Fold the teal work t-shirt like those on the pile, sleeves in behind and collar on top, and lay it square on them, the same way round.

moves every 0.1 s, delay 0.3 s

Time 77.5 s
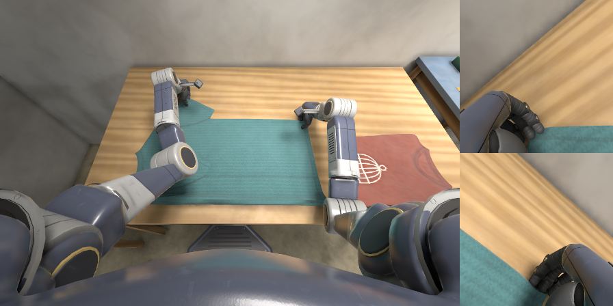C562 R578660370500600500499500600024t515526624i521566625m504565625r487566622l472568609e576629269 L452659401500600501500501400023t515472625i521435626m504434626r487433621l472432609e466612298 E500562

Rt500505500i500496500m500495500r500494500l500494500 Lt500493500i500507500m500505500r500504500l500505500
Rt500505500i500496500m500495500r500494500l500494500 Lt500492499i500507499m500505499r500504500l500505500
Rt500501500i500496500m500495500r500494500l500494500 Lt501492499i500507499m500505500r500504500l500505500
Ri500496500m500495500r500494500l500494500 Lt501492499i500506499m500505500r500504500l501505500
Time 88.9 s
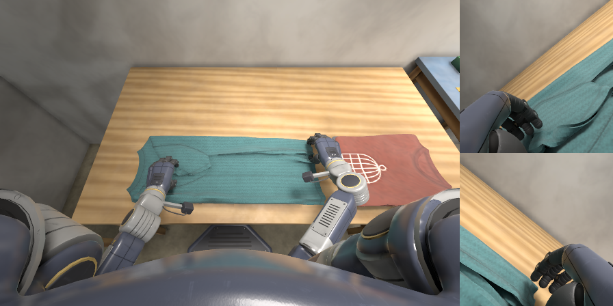C562 R578655334500590544499456590042t515518624i521576625m504575625r487575622l472578609e532631230 L453655309500592539501539408042t515482625i521425626m504425626r488424622l472423609e426608192 E500562

R501493495 L499494496499500500500
R501492496499500500500 L499492497
R503489496498500500500 L498488499498500500500
R504484497497500500500 L497484500497500500500
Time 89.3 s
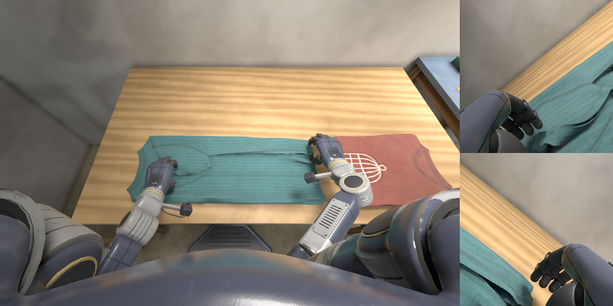C562 R578653332500590543499457590042t515518624i521575625m504575625r488576622l472578609e531630231 L452653308500592538501538408042t515482625i521425626m504425626r487425622l472423609e425606191 E500562

R505478499496500500500t500501500 L496478503496500500500
R505473501496500500500 L494473506496500500500
R506471504495500500500 L494472510495500500500e476511527
R506473506494500500500 L494473513494500500500
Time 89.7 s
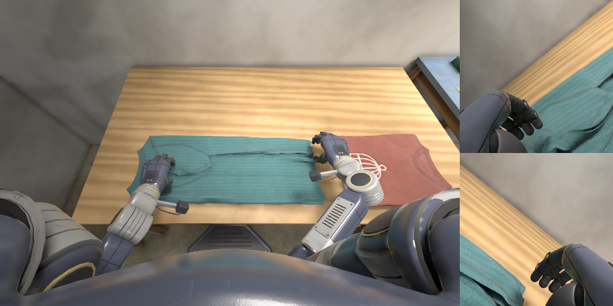C562 R580646331500592539499461592042t515518624i521575625m504575625r488576622l472578609e534632233 L451646308500594535501535406042t515482625i521425626m504425626r487425622l472423609e418606194 E500562

R506479507495500501500 L495479512495500500500
R505486506496500501500 L497486510496500500500
R503493503 L498492505
hold
